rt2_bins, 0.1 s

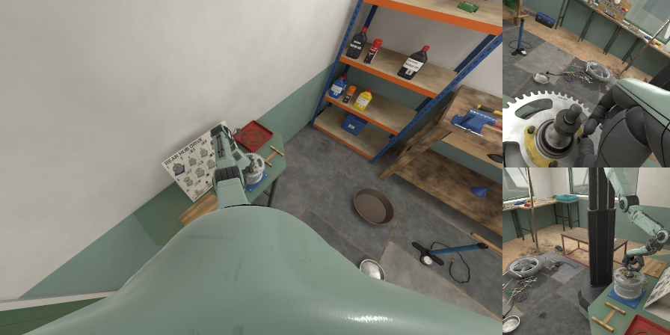R 618 -4 142, 5 -14 -99, -81 -59 5, 0, tips 22 42 129, 24 69 131, 8 52 77, -13 50 69. Base. Head -3 58. Camera 99 -3 992, 53 -3 -85, -5 -100 0

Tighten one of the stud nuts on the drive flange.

0 128 128 128 128 128 128 255 128 128 128 128 128 128 128 129 127 128 128 128 128 128 128 128 128
